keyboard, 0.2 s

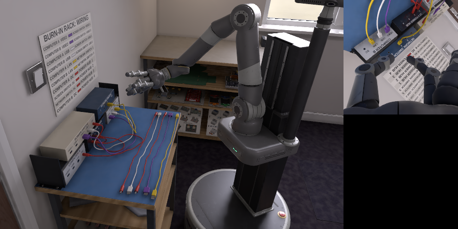R -181 603 1191, -87 31 -38, 5 -71 -70, 32, tips 0 -29 175, 30 125 157, 0 26 178, -30 125 157. Base. Camera 756, 1 52 85, 100 -3 0

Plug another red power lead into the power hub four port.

> a2 r1 s1 i8 e6
